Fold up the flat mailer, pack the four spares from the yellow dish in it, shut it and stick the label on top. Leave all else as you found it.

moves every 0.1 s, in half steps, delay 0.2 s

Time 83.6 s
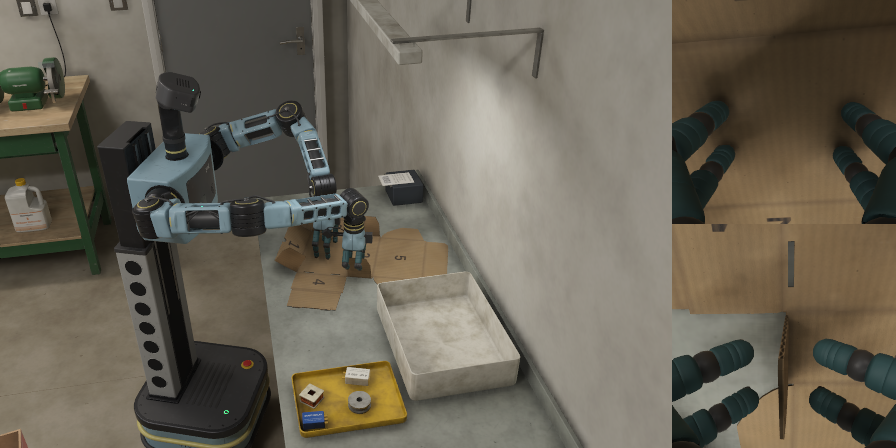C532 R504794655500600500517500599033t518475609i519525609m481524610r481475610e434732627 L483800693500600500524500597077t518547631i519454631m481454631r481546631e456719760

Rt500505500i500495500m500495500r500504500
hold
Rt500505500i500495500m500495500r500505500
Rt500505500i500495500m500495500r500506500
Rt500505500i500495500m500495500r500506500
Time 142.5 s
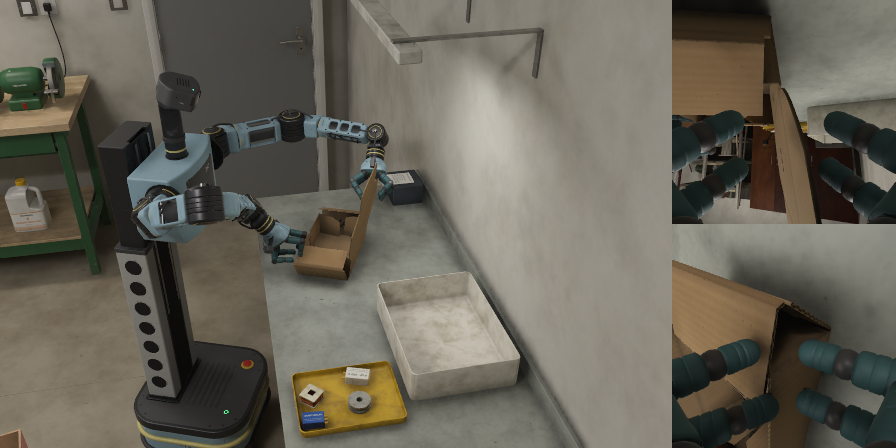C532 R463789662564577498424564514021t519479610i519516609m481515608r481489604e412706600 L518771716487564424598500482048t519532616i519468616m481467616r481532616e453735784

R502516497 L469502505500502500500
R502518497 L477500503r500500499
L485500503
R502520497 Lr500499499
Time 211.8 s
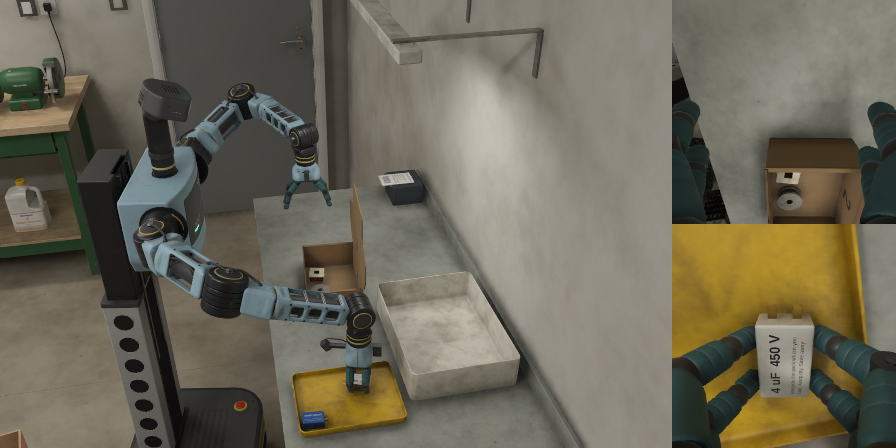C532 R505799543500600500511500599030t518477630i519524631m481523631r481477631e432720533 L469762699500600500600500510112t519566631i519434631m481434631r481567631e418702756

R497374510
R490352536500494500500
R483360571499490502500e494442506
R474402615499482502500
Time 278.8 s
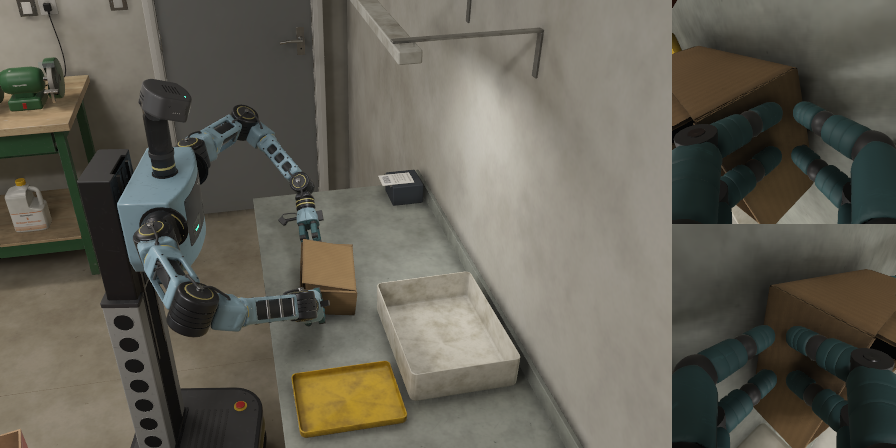C532 R476791606507564577486425564007t519486631i519509629m481509629r481486631e417722522 L473791674513565425509575566007t519514631i519491629m481491630r481514631e414722762

Ri500512504m500512504 Li500488503m500488503
Rm500513504 Li500487504
Ri500513504m500513504 Li500486504m500487504
R498496508501498503500m500514504 L500496493499500502500i500485504m500486504
R507482509500498516500i500514503m500515503 L509484493500500516500i500484504m500485504
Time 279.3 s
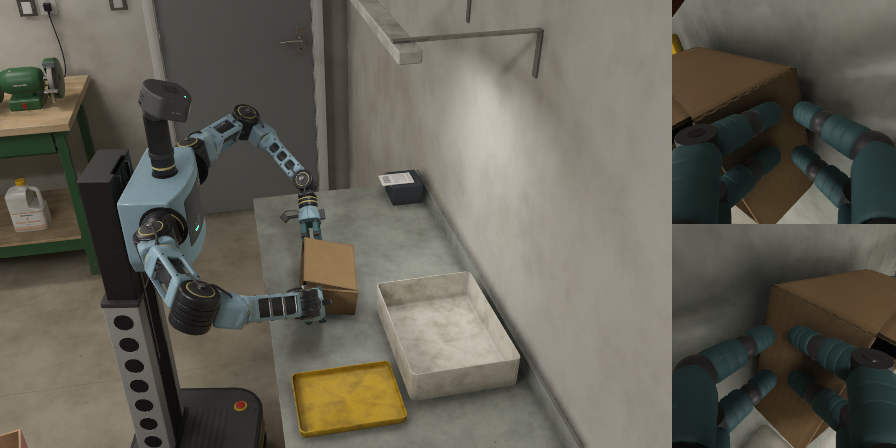C532 R476790606505564577488424564008t519486631i519511630m481510630r481486631e417722522 L473791675510565425507575566007t519514631i519491630m481490629r481514631e415722762

R516468509499500534500 L517468494499500534500i500484504m500485504
R527458509498500547500i500515503m500516503 L526458495498500547500i500483504m500484504
R533454510498500555500m500516504 L534454494498500555500i500483504
R535456511498500555500 L536456494498500555500m500485504
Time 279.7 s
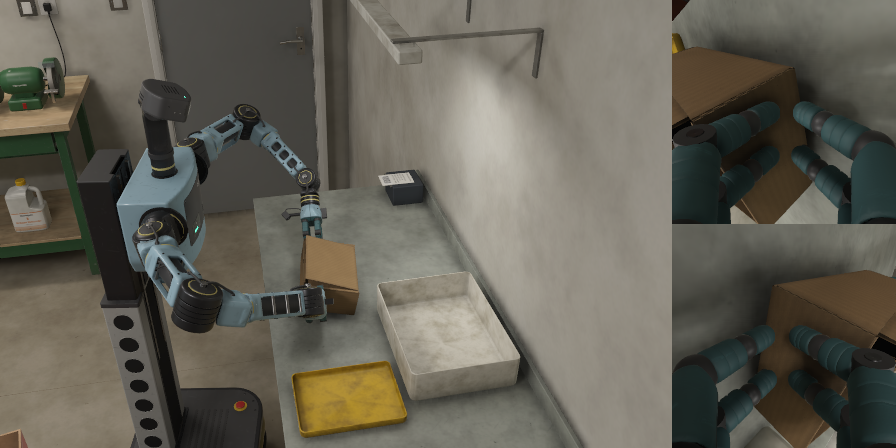C532 R478787606498565576497424565009t519486631i519512630m481512630r481486631e422720525 L475788675503566425498575566009t519514631i519489630m481488630r481514631e419720760

R534460513499500553500i500514504 L536460491497500552500i500484504m500485504
R530466513499500546500m500516504 L531466491497500545500i500484504
R524474514499500537500i500514504 L525474489498500536500
R513484513500500523500i500515504 L516482489498500522500
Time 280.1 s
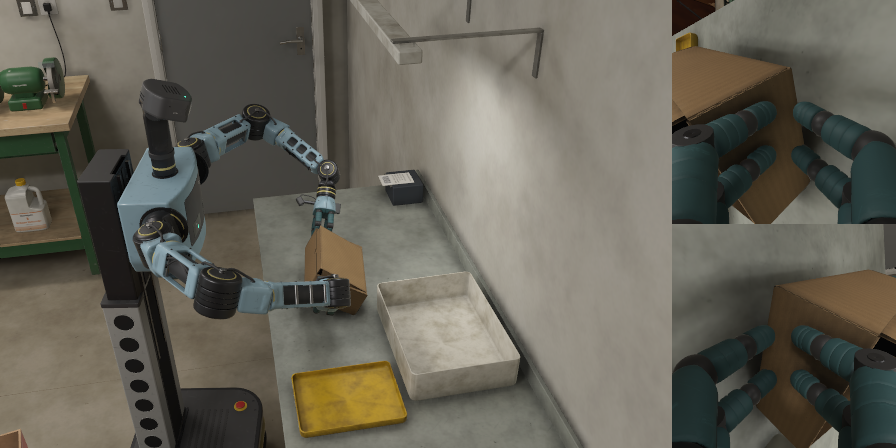C532 R483781606480563575518427566010t519486631i519513630m481513630r481486631e430718532 L480782676485564424477572565011t519514631i519487631m481486631r481514631e426719754

R505490512
Rm500517504 Li500484504
Li500483504
Ri500516504
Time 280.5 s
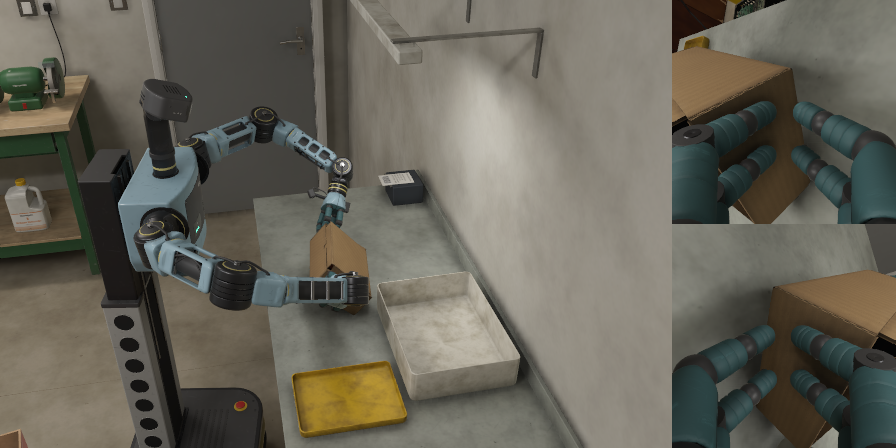C532 R487778606470559575530431566010t519486631i519513631m481512630r481486631e436719538 L484778676475560424466568565011t519514631i519487631m481487631r481514631e432719749

Rm500518504 Lm500485504
hold
Ri500517504
R488504512502498489500m500519504 L488504488499500490500i500482504
R475512511501498475500 L477514489500500477500
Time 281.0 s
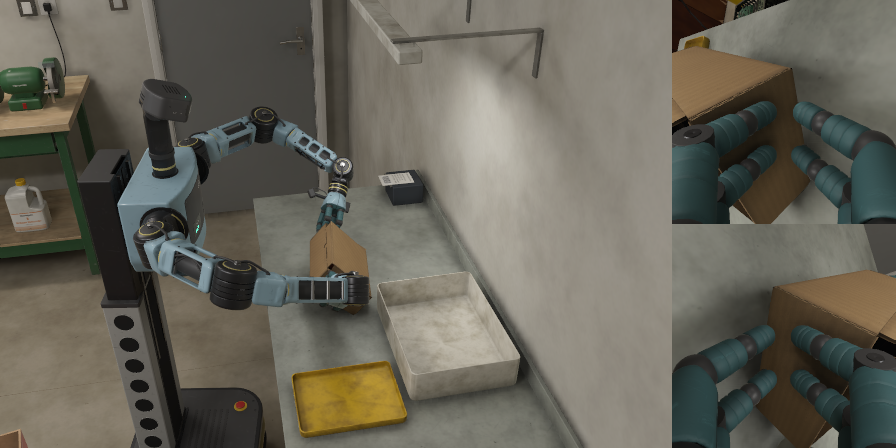C532 R487778606470559575530431566010t519486631i519513631m481513630r481486631e436719538 L484778676475560424466568565011t519514631i519487631m481487631r481514631e432719749

R462524510502498457500 L463524488501500459500
R452532511504500446500i500518504 L454534487503500448500
R450540510503498439500m500520505 L452542488502500441500m500485504
R453546509504498438500 L454546487502502438500i500481504
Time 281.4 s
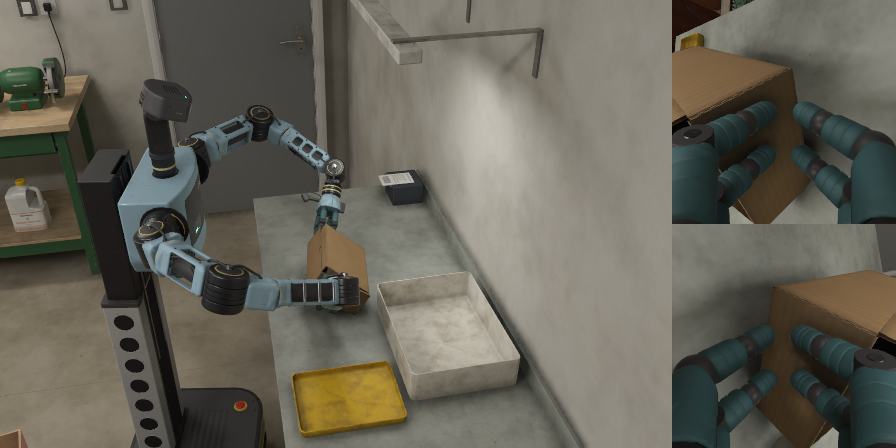C532 R483782605482563576517426565010t519486631i519513631m481513630r481486631e429719531 L480782675487564424479573565011t519514631i519487631m481487631r481514631e425719755

R459548511503498439500 L460548488502502438500m500484504
R465546512504498442500 L466548487501502443500
R472542512502498450500i500518504m500521504 L473542486502502450500
R480534511503498460500 L479534488500500461500i500480504
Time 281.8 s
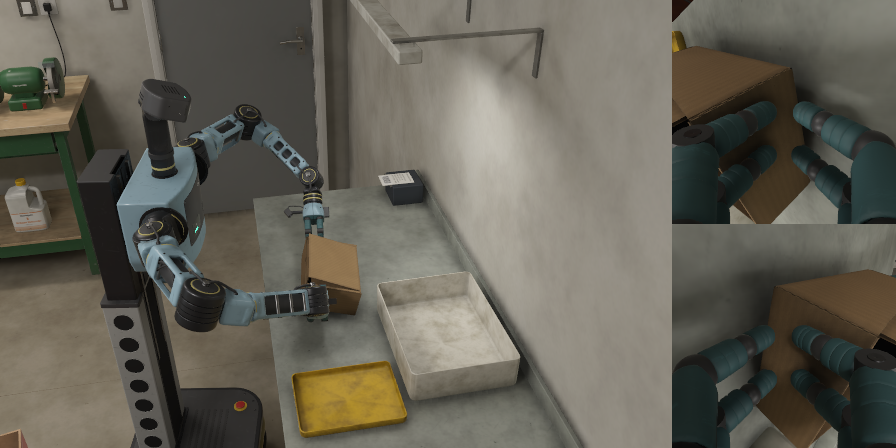C532 R477789605501564576493424564011t519486631i519513631m481513631r481486631e420721524 L474789675507566425502575566011t519514631i519487631m481487631r481514631e417721761

R486524501502500473500 L485522498500500472500
R490514485i500519505 L491512516
R494490471500500493500m500521504 L495490532m500483503
R498458464i500514503 L497458537
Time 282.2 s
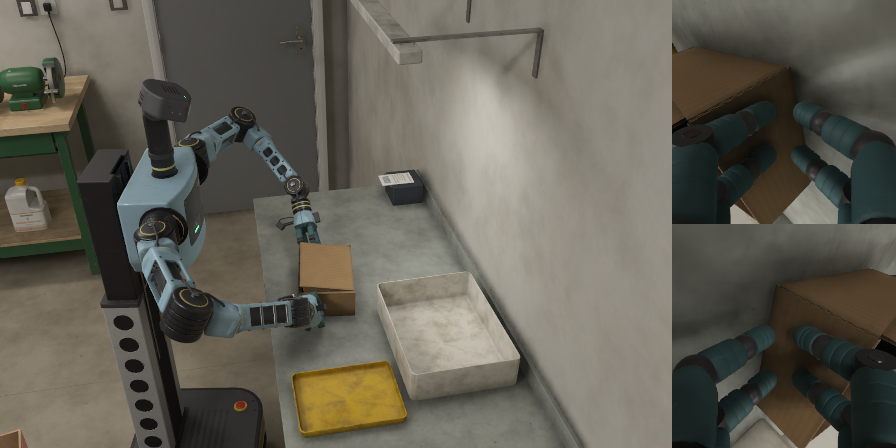C532 R475795604515562577476426563015t519486631i519518632m481517632r481486631e412725520 L472795676522563425518572566014t519514631i519483632m481484632r481514631e410725764

R498418471i500507501m500509501 L496420530i500490502m500493501
R498384487i500492498m500494499 L497384512i500507499m500508498
R497390501i500486497m500485497 L497390501i500515497m500513497
R498426503i500486496m500484496 L499426495i500515496m500513497
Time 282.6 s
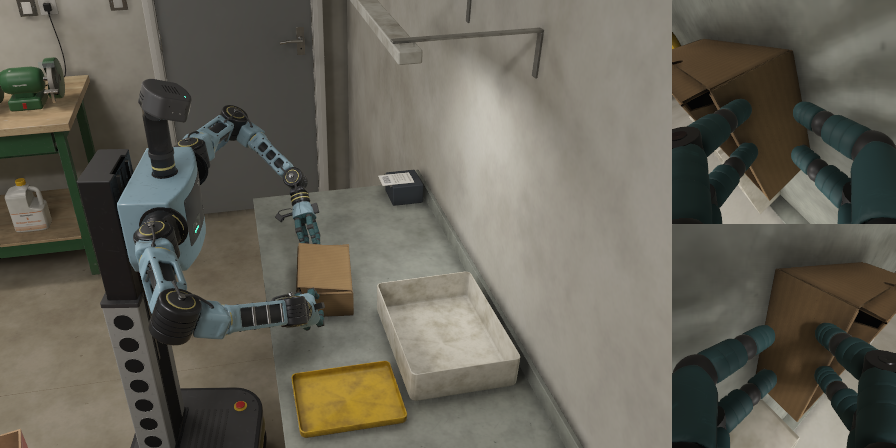C532 R475787599516562577475427564027t519486631i519530635m481532635r481486631e408724518 L471787681522563425519572566029t519514631i519469635m481472634r481514631e405724766

Ri500491497m500488497 Li500510497
hold
hold
hold
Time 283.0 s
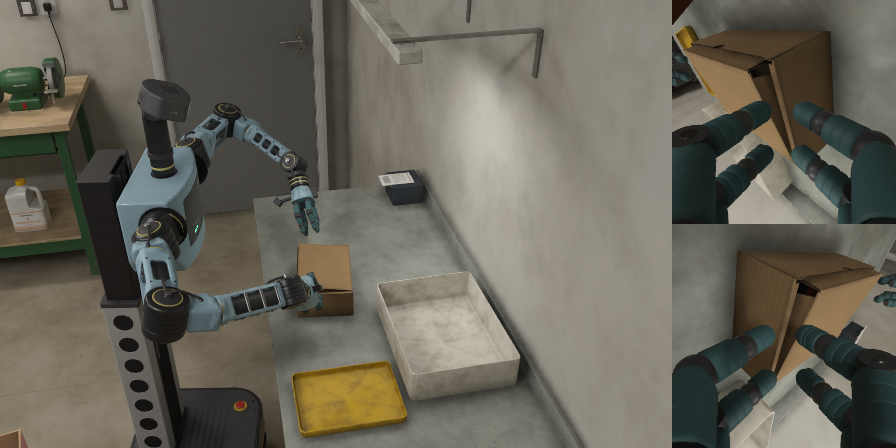C532 R475775600516562577475427564013t519486631i519515631m481515631r481486631e404722517 L471775680522563425519572567013t519514631i519485631m481485631r481514631e400722767

R497498501i500499500
hold
hold
R497500501
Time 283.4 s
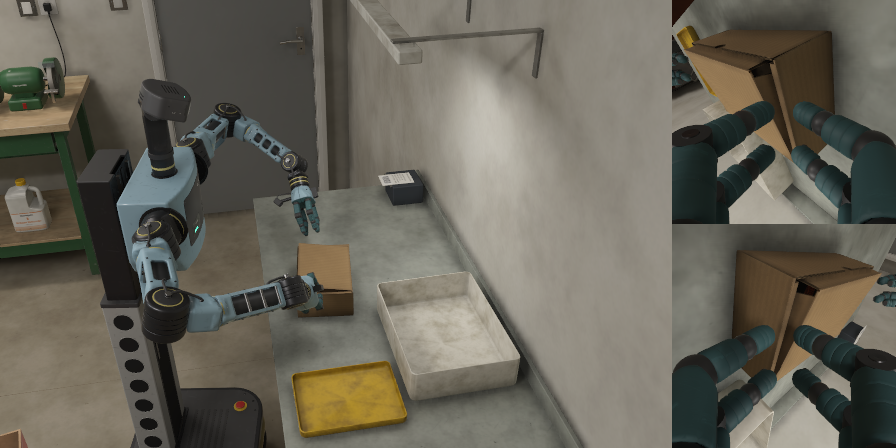C532 R475775600516562577475427564012t519486631i519514631m481514631r481486631e404722517 L471775680522563425519572566012t519514631i519486631m481486631r481514631e400722767

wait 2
R492474537468498507500e540464514
R489450575437500512500e592418545
R490440608413500514500e640372589
R493452621407500512500e658352642
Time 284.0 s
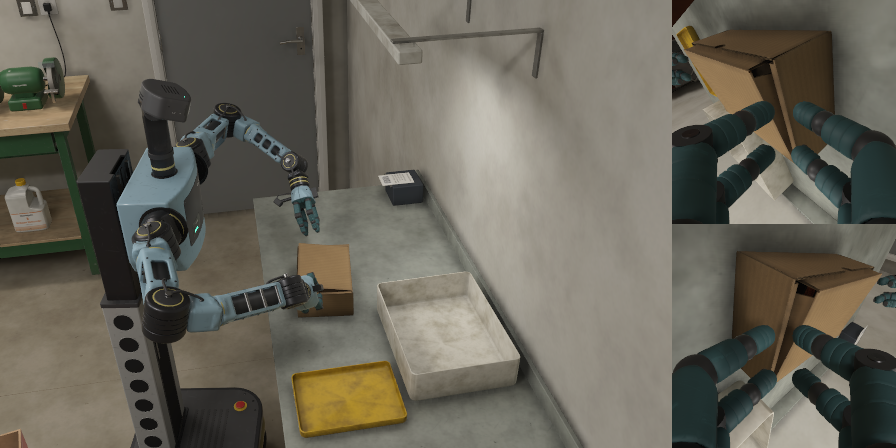C532 R474775601515564575476429566011t519486631i519514631m481514631r481486631e405721517 L471775680522563425519572566012t519514631i519486631m481486631r481514631e400722767

R498472633409496513500
R497494642416492513500
R494530640433492511500
R490556627451492508500
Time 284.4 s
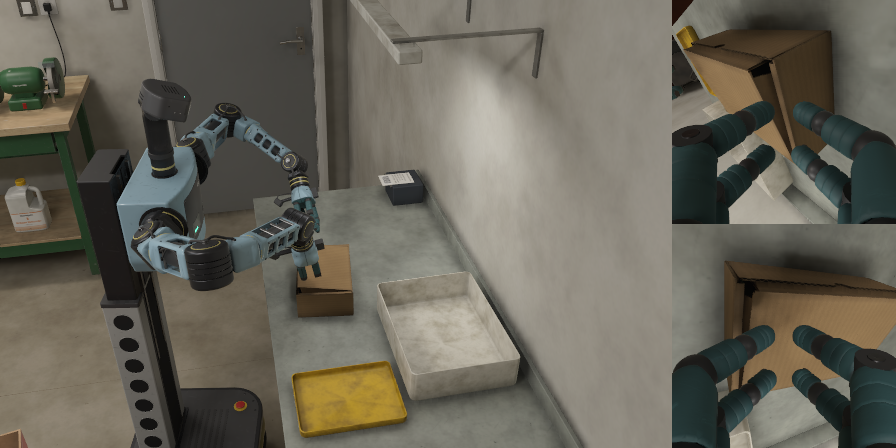C532 R473767622506596528479474594011t519486631i519514631m481514631r481486631e436694547 L471776681522563425519572566012t519514631i519486631m481486631r481514631e400722767

R490560584472494504500
R492548542
R495532509
R497522498
